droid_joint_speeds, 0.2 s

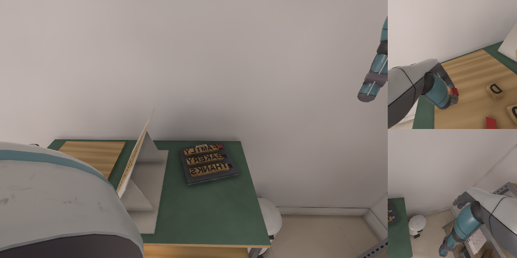R joints 118 20 -63 111 70 -113 81, 597 76 1374, 0 0 -100, 100 0 0, 119, tips 21 -14 152, 30 130 154, 6 130 155. L joints -18 20 91 96 66 -80 -15, 10 870 898, 21 -14 -97, -62 -78 -2, 8, tips 21 -38 153, 23 -77 155, 9 -56 79. Torso joints 509. Base. Camera 153 65 1493, 53 60 -60, 75 -66 0

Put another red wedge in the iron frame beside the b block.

[0.00, 0.00, 0.00, 0.00, 0.00, 0.00, 0.00, 0.00, 0.000, 0.000, 0.000, 0.000, 0.000, 0.000, 0.000, 0.000, 0.000, -0.12, -0.15, -0.35, 0.65, -0.97, 0.29, 0.17, 1.00, 0.000, 0.005, 0.002, 0.000, -0.005, 0.003, 0.000, 0.000, 0.000, 0.000, 0.000, 0.000, 0.00]
